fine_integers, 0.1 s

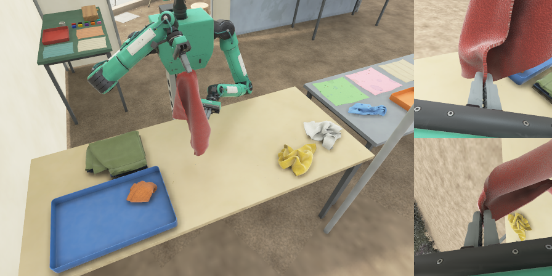R 564 -119 1329, 73 13 -67, -67 -6 -74, 4. L 528 -43 997, 77 -59 -24, -61 -79 0, 3. Base. Camera 1454 -362 1870, -66 23 -72, 35 94 -2
56381,-11876,132922,-17934,16044,-6619,403,52798,-4264,99730,20814,-7070,16326,269,0,0,0

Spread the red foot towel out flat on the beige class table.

56601,-12330,132477,-18200,16689,-6076,0,53589,-1778,100986,20099,-8736,14992,36,0,6,3
